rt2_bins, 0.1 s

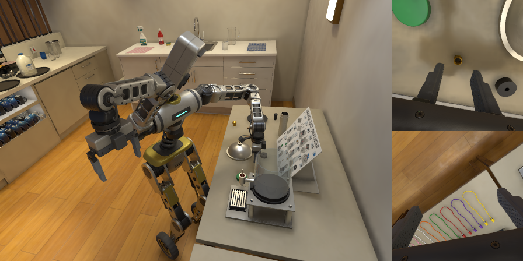R 345 -429 515, 0 0 -100, -10 100 0, 110. L 366 279 82, 0 0 -100, -50 87 0, 40. Base. Camera 871 -606 941, -62 56 -55, 71 70 -8

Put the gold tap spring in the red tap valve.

0 128 128 128 128 128 128 0 128 129 125 128 128 128 163 128 128 128
